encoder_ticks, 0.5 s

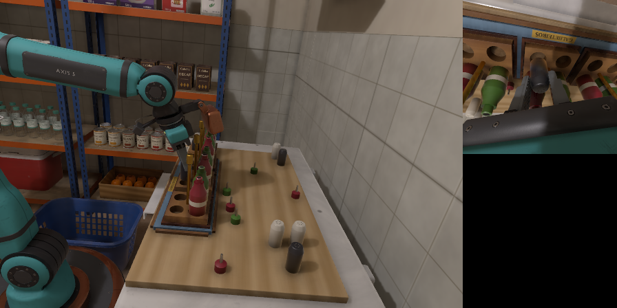R joints -7 -23 121 6 64 -20, 482 76 117, 30 14 -95, -42 91 0, 30. Camera 603 -657 472, 0 92 -39, 99 4 9
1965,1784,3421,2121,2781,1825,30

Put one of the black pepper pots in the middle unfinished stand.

1964,1784,3429,2121,2772,1825,23
